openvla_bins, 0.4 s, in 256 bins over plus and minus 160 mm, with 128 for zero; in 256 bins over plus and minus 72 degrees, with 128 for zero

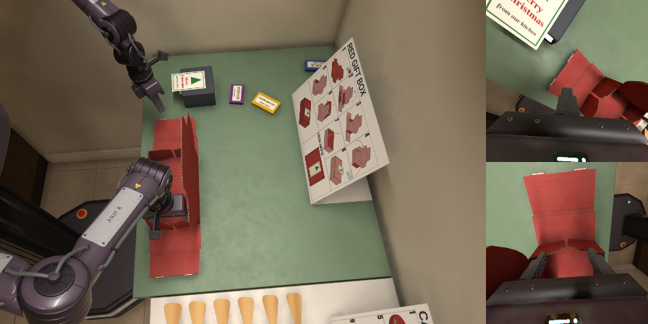R -206 159 1015, 0 46 89, -100 7 -4, 78. L -264 -175 1160, 25 62 75, 59 51 -62, 0. Base. Camera 1055, 0 -45 -89

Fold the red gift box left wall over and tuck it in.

128 128 128 128 128 128 181 142 128 187 128 144 141 0 128 128 128
